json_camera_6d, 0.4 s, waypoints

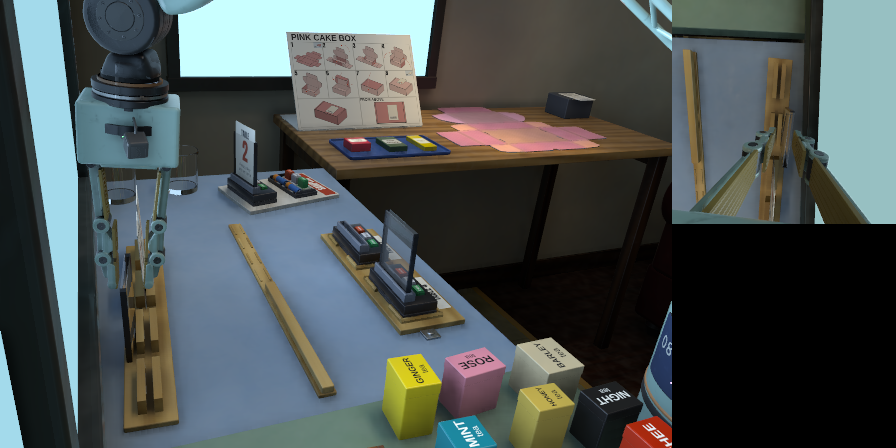R -286 62 818, -13 91 39, -96 -2 -28, 34. Base. Camera 1402, 7 -91 -41
{"arm": {"position": [-0.286, 0.062, 0.818], "rotation": [0.243, 0.415, -0.877, -0.961, -0.022, -0.277], "gripper": 0.034}, "base": [0.000, 0.000, 0.000]}

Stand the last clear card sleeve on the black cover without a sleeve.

{"arm": {"position": [-0.286, 0.066, 0.820], "rotation": [0.245, 0.416, -0.876, -0.960, -0.022, -0.279], "gripper": 0.034}, "base": [0.000, 0.000, 0.000]}
